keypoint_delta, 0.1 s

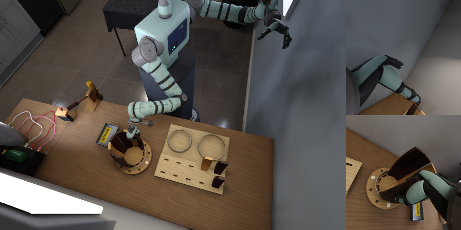R -244 912 364, 11 99 10, -70 15 -70, 8, tips 12 24 104, 17 45 105, 4 45 105. L 362 512 597, -59 22 -78, -77 15 62, 81, tips 13 10 103, 18 -89 104, 3 -89 105. Base. Camera 1115, -5 88 48, 100 5 0

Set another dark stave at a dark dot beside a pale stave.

R500508499493500494505498506t501513496i499490496m499495498 L500500500 B500500500
